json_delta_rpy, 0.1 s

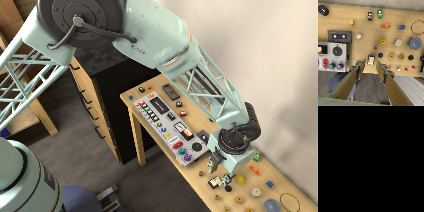R 701 -437 88, -1 0 -100, -3 -100 0, 45. Base. Camera 331 -625 947, 33 54 -78, 84 -55 -2

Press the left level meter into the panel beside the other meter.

{"arm": {"position": {"x": 0.1, "y": 0.0, "z": -10.1}}}
